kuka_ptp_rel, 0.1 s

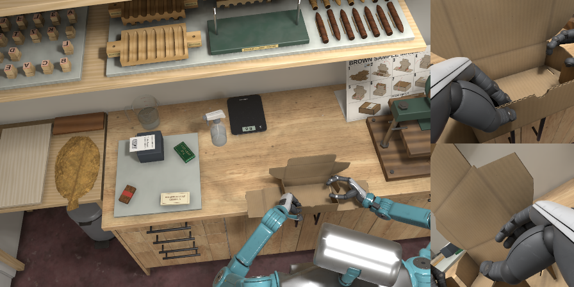R joints 58 51 -98 88 56 37 86, 489 -117 78, 2 99 -10, 99 -1 17, 37, tips 20 22 124, 21 73 125, 3 75 125. L joints 22 22 -37 121 23 -70 60, 432 24 62, -1 -57 -82, -100 2 0, 0, tips 16 -38 124, 21 -50 125, 4 -51 125. Torso joints 378. Base. Camera -240 290 1676, 54 2 -84, -8 -99 -8

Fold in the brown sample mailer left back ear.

R: PTP_REL {A1 -0.06, A2 -0.05, A3 0.05, A4 0.02, A5 0.04, A6 -0.05, A7 -0.09}
R: GRIP(38.9)
R: SET_middle({middle_x 1.3, middle_y -0.5, middle_z 0.0})
